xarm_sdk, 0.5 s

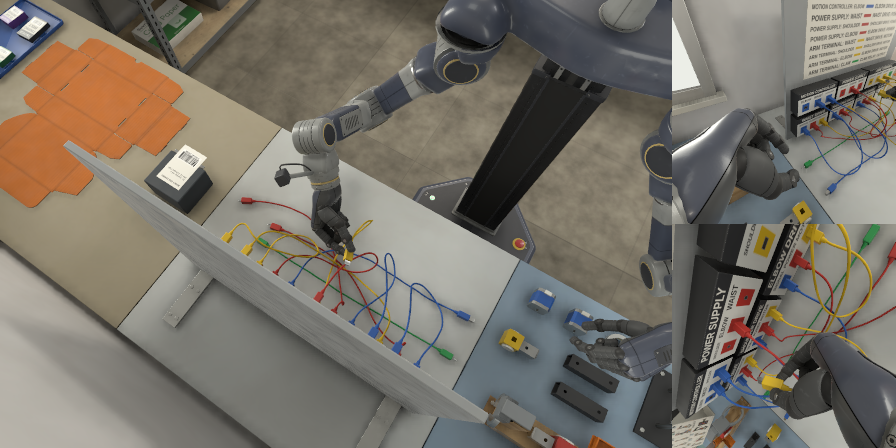R 488 -222 206, 34 92 -21, 35 -33 -88, 2, tips 16 34 124, 16 58 126, 6 45 63, -10 43 56, -22 42 51. L 422 222 273, -2 -62 -79, -95 25 -17, 12, tips 15 -27 125, 15 -66 125, 6 -43 74, -10 -40 66, -22 -39 59. Base. Camera 736 -63 1056, -31 -23 -92, -54 84 -3
right.set_servo_cartesian([487.7, -222.4, 205.8, -103.5, -25.5, -14.2])
right.set_gripper_position(18)
right.move_thumb(16.3, 34.2, 124.3)
right.move_index(16.2, 57.5, 125.6)
right.move_middle(6.4, 45.0, 62.9)
right.move_ring(-9.8, 42.5, 55.8)
right.move_little(-21.8, 41.6, 50.6)
left.set_servo_cartesian([422.1, 221.7, 273.2, -167.7, -36.3, -112.3])
left.set_gripper_position(108)
left.move_thumb(15.0, -27.4, 124.6)
left.move_index(15.2, -65.9, 125.3)
left.move_middle(6.5, -43.4, 73.9)
left.move_ring(-9.6, -40.1, 65.8)
left.move_little(-21.5, -39.2, 59.5)
base.move(0.0, 0.0, 0.0)

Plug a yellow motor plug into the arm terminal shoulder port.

right.set_servo_cartesian([520.6, -331.3, 204.2, -92.5, -2.4, -33.8])
right.set_gripper_position(0)
right.move_thumb(18.6, 51.3, 118.2)
right.move_index(19.5, 40.3, 118.6)
right.move_middle(6.4, 45.0, 62.8)
right.move_ring(-9.9, 42.8, 55.8)
right.move_little(-21.4, 41.6, 50.5)
left.set_servo_cartesian([422.2, 221.4, 272.8, -167.7, -36.4, -112.3])
left.set_gripper_position(107)
left.move_thumb(14.9, -27.5, 124.6)
left.move_index(15.0, -65.7, 125.3)
left.move_middle(6.4, -43.5, 74.0)
left.move_ring(-9.6, -40.2, 65.7)
left.move_little(-21.2, -38.8, 59.1)
base.move(0.0, -0.3, 0.0)
